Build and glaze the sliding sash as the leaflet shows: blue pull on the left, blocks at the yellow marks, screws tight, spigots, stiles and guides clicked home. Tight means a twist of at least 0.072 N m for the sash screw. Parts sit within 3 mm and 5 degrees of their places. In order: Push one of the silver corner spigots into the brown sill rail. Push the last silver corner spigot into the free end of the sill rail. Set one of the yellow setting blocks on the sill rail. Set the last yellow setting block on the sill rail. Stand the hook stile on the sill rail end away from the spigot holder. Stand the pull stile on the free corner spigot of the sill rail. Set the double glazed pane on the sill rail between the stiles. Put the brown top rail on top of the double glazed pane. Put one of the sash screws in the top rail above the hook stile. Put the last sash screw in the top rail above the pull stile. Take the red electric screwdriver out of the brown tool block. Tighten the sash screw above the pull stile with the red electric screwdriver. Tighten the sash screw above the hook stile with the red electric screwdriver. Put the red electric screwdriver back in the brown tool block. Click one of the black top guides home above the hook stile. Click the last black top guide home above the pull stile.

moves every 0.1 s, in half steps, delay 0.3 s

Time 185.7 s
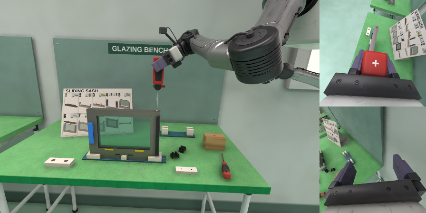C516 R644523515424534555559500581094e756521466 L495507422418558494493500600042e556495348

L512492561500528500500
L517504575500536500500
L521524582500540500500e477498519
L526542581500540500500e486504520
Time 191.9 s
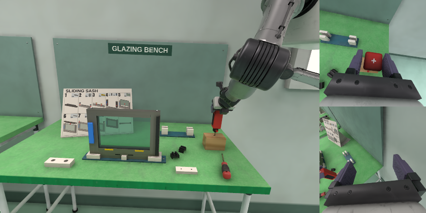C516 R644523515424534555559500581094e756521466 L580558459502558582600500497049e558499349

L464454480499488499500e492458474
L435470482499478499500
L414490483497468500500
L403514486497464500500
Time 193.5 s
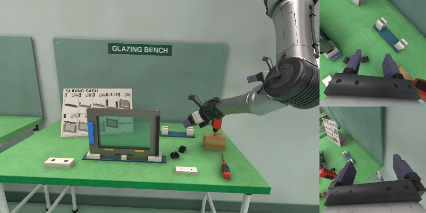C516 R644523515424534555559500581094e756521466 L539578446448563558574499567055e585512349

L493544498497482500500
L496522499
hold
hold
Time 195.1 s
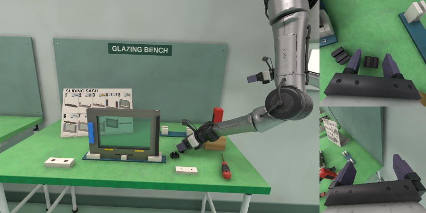C516 R644523515424534555559500581094e756521466 L533608446435564540552500585055e604529375

hold
L501502499500500500460
L500502500500500500460
L500500500500500500460
L500498500500500500460
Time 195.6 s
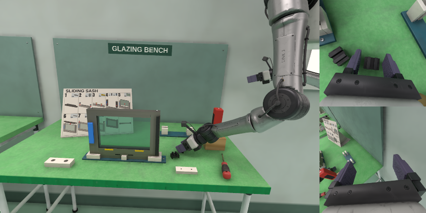C516 R644523515424534555559500581094e756521466 L532609446435565539552500586055e603530377

L500500500500500500460
L500500500500500500490
L500500500500500500490
L500494500500500500490
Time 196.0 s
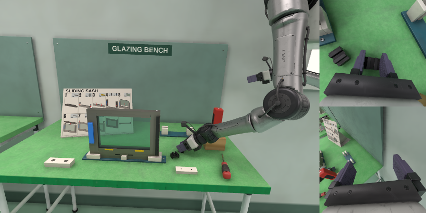C516 R644523515424534555559500581094e756521466 L532609446435565539552500586036e603530377

L500486500
L500474500
L500466500
L499470501
L500480500
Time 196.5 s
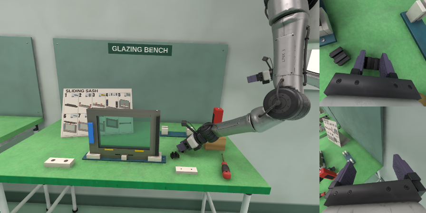C516 R644523515424534555559500581094e756521466 L532608446435565539552500586036e603530376

L500490500
L500496500
hold
hold
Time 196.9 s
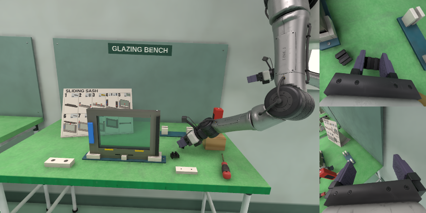C516 R644523515424534555559500581094e756521466 L532602446435565539552500586036e601528371

L496486499500498500500
L494468497500494500500e504496487
L490440493500488500500
L489416491501484501500
L482398487501482501500
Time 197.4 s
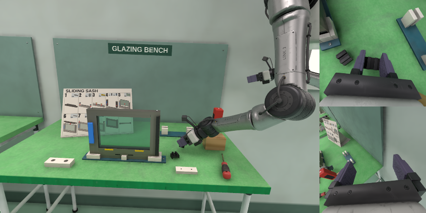C516 R644523515424534555559500581094e756521466 L532600446434565539551500586036e601527370

L478392485500480500500
L476392484500480500500e495486477
L472392483500478500500e496490484
L468396478500478500500e489492489
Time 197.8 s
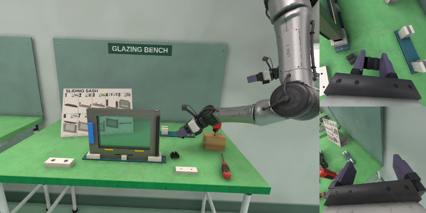C516 R644523515424534555559500581094e756521466 L530585444431564533542500591036e601525364

L461398474500480503500e479494490
L450408468500480503500e470494492
L441418462500480500500e462492495
L427436456500478500500e458490496
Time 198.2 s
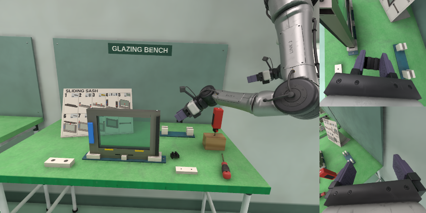C516 R644523515424534555559500581094e756521466 L524563441427565522528499596036e598522360

L419458451500480500500e456490498
L417484449500482500500
L426500452500484500500
L448510467499488501500
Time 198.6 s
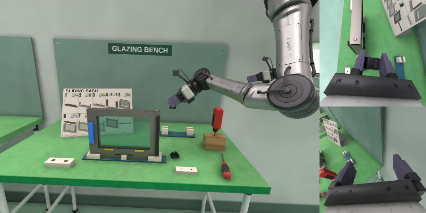C516 R644523515424534555559500581094e756521466 L513546433424564511515500599036e591520358

L472512483499492501500
L490510493
L497506497
hold
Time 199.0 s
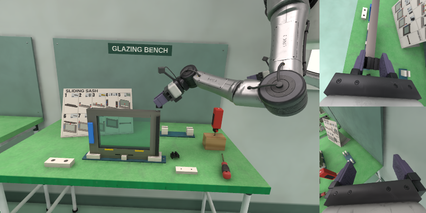C516 R644523515424534555559500581094e756521466 L498545423424564503503500600036e584518358

hold
hold
L501502501
L501504504
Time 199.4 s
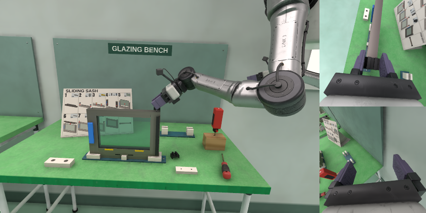C516 R644523515424534555559500581094e756521466 L497546422423564501502500600036e584519359

L500508503
L500512500
L500518500500502500500
L501524501
L500522500
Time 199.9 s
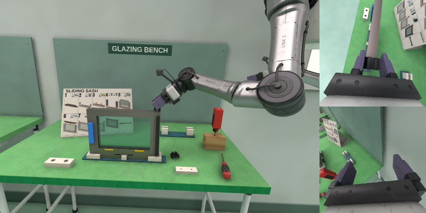C516 R644523515424534555559500581094e756521466 L497547423423564501502500600036e584519359

L500516500e510508507
Le508506506
hold
L503512500
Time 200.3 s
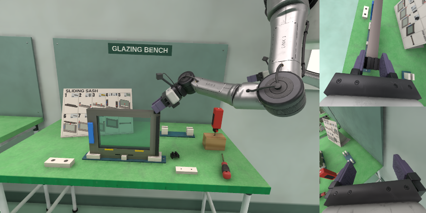C516 R644523515424534555559500581094e756521466 L497551423423564502503500600036e585519359

hold
L503510500
L501506501
L501500501
L501498501
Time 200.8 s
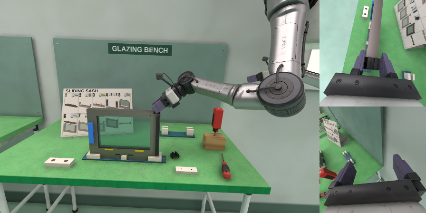C516 R644523515424534555559500581094e756521466 L497551423423564502503500600036e585520360

hold
hold
L501498501501500501514
L501498501501500501508
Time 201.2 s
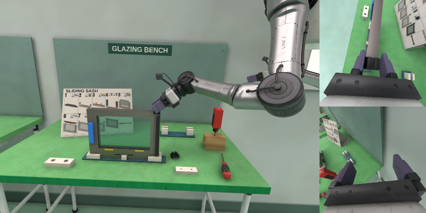C516 R644523515424534555559500581094e756521466 L497551423423564502503500600036e585520360

hold
hold
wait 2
L501496499
L504488499
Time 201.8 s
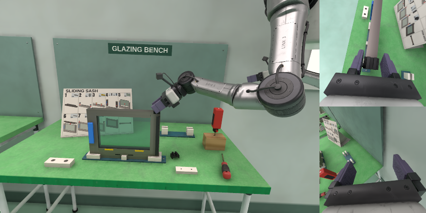C516 R644523515424534555559500581094e756521466 L497550423423564502503500600044e585520360

L510474499500502500500
L517460500
L530456502500508500511
L544464505500518500500
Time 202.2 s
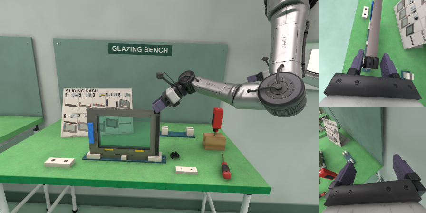C516 R644523515424534555559500581094e756521466 L497549423423564502503500600044e585520359

L554486507501528501500
L556514509501534501500e532470452
L551540509503538503500e529470455
L541556508503538503500e518470461
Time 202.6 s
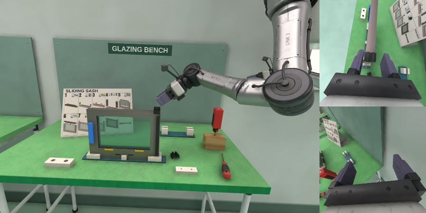C516 R644523515424534555559500581094e756521466 L503541424423564507509500600044e586516354

L531566506503540503500e503470466
L524570507501540501500e492474474
L520574506501540501500
L517574506501538501500
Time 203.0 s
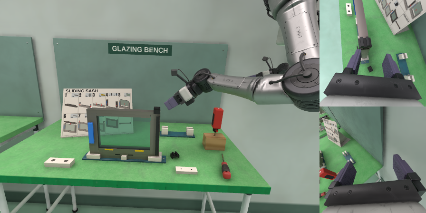C516 R644523515424534555559500581094e756521466 L513548426427562527534499594055e592510345

L515574504503538503500
L515574504503540503500
L515576504501540501500
L513574504501538501500
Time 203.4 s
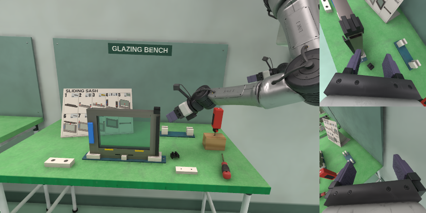C516 R644523515424534555559500581094e756521466 L518564427438561549561499579055e587505341

L511574506501538501500
L513574504501540501500
L511572503501538501500
L511570503501536501500
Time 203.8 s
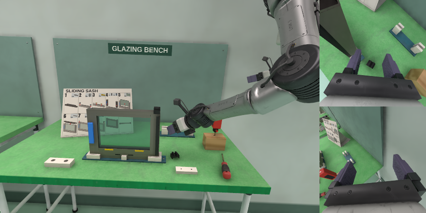C516 R644523515424534555559500581094e756521466 L521578428451559564579499562055e581505342

L510558502501530501500
L506540500500522500500
L503522500499512501500
hold
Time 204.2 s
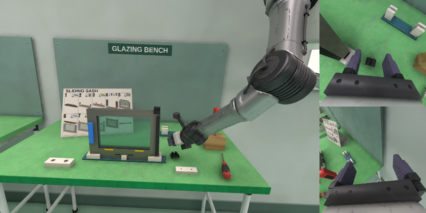C516 R644523515424534555559500581094e756521466 L523593429469557576592499539055e573508349

hold
hold
hold
L499506501
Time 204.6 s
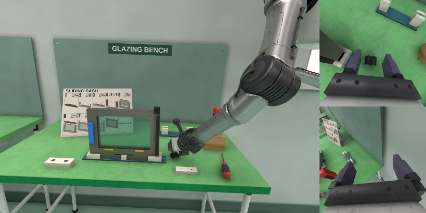C516 R644523515424534555559500581094e756521466 L524599429476557579596500529055e570510353

L499514504
L498524510
L496532513500502500500
L496536513
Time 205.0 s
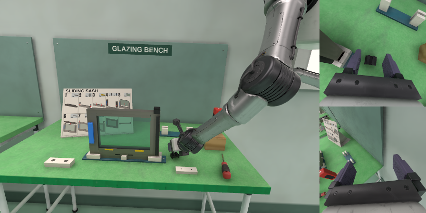C516 R644523515424534555559500581094e756521466 L524600429476557578596500529055e570510354

L496536513e492520538
L498528510e494514531
L497518506499500499500e497510520
L499508501e500506508
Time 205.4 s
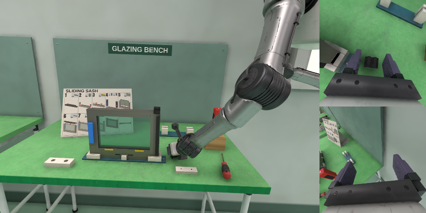C516 R644523515424534555559500581094e756521466 L523606432477557579596500528055e570514360

Le500502503
L500500500
L500500500500500500460
L500500500500500500460
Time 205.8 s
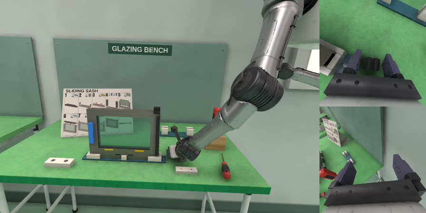C516 R644523515424534555559500581094e756521466 L523609433478557579596499528055e569517364

L500500500500500500460
hold
hold
L500500500500500500460
L500500500500500500462
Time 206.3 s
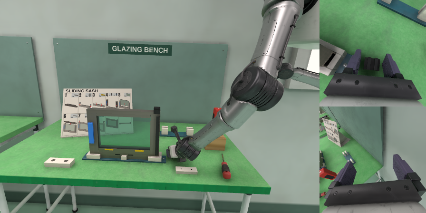C516 R644523515424534555559500581094e756521466 L523609433478558579596500528047e569517364

hold
hold
L500494500
L500486500
L499474499
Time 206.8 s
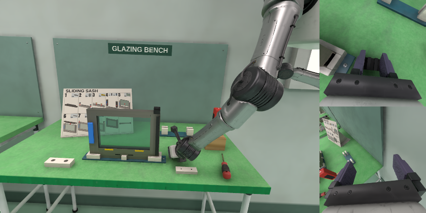C516 R644523515424534555559500581094e756521466 L523609433478558579596500528036e569517364

L500466500
L500468500
L500478500
hold
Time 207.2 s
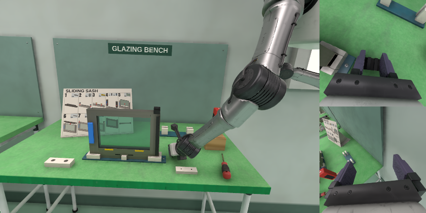C516 R644523515424534555559500581094e756521466 L523606433477558579596500528036e569515362

hold
hold
L499484496500494503500
L496466487499488504500
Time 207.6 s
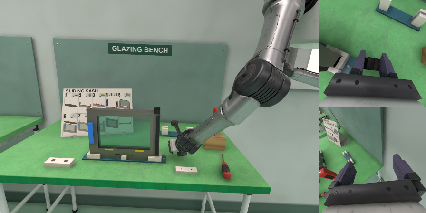C516 R644523515424534555559500581094e756521466 L523602433478558579596500528036e568512358

L495436474496480507500
L491412464496472510500
L487396460496466513500
L484390460497464511500
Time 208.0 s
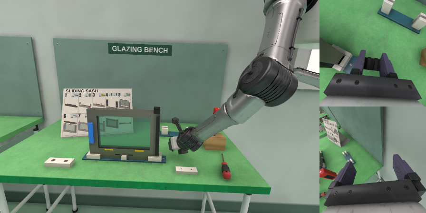C516 R644523515424534555559500581094e756521466 L522597431472558577594502533036e570511355

L478386463497462511500
L471386461498462510500e553472457
L464388465498460507500e544478468
L457392470500460506500
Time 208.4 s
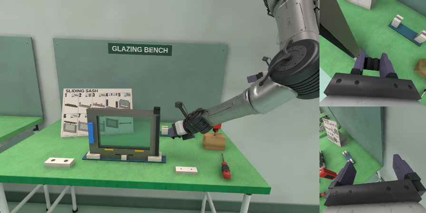C516 R644523515424534555559500581094e756521466 L520576423451558565584510554036e579502341

L444396476503460506500
L432404482504460504500
L420414489504460501500
L408424497504460501500e451518527
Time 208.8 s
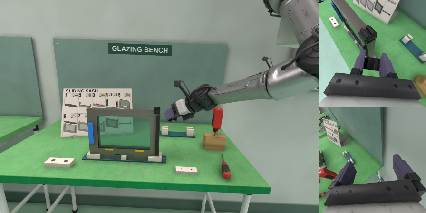C516 R644523515424534555559500581094e756521466 L510551416431555546562514577036e587496333

L397442505506460500500e438530546
L391458511507460496500e428534558
L385476514509462494500e422536569
L385490517509462494500
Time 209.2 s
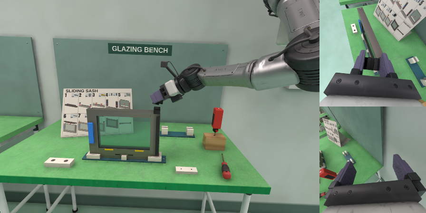C516 R644523515424534555559500581094e756521466 L495536414421553529541512590036e581497335

L385504522509466494500
L386510524509470494500
L385520522507478496500e428510587
L388526522506486497500e432502585
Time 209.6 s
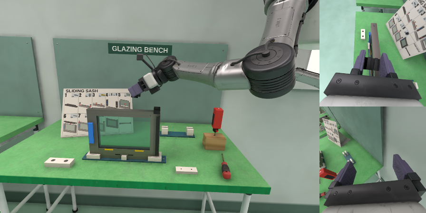C516 R644523515424534555559500581094e756521466 L471532417417555511516505599036e566504349

L389532521e434492581
L389534518e435486582
L395536515
L408536511
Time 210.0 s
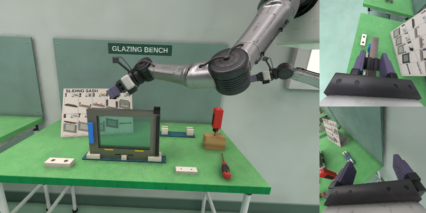C516 R644523515424534555559500581094e756521466 L448536421418557502502499600036e550506366

L435532507
L462524504
L484516501
L496510501
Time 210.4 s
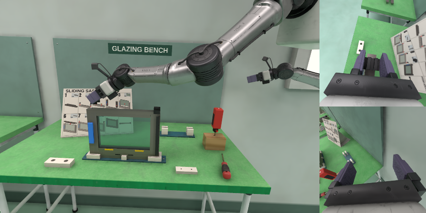C516 R644523515424534555559500581094e756521466 L427543424418557502501499600036e537502383

hold
hold
hold
L500504500
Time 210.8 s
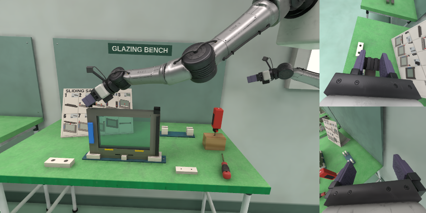C516 R644523515424534555559500581094e756521466 L424546424418557502502500600036e534501390

L501506501499502499500
L501508501
L500510500
L500520500
L501526501
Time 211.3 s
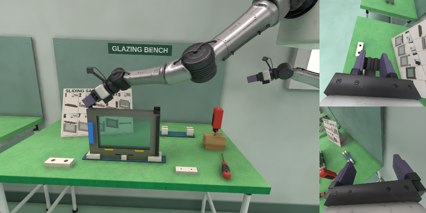C516 R644523515424534555559500581094e756521466 L424547424418558502502500600036e534501390

L501524501
L500516500
hold
hold
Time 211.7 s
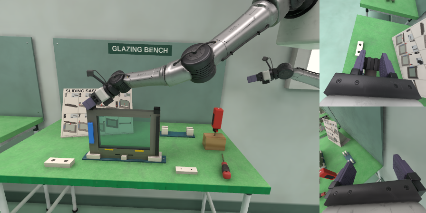C516 R644523515424534555559500581094e756521466 L424550424418558502503500600036e534501392

L501506499
L501500499
hold
hold
L501500501500500500514
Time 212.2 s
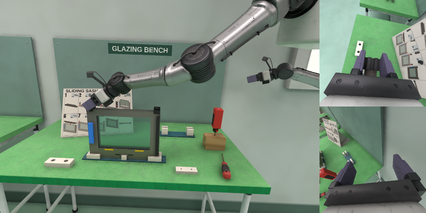C516 R644523515424534555559500581094e756521466 L424551424418558503503500600036e534501392

L501500501500500500508
hold
hold
L500498500
L499490499
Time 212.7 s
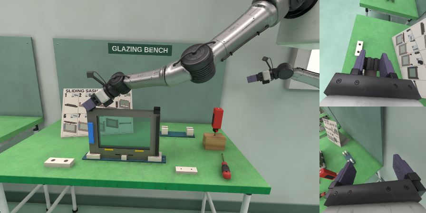C516 R644523515424534555559500581094e756521466 L424551424418557503503500600040e534501392

L499478499
L499458499
L500438500500500500540e498488469
L499416499500500500540e495482463
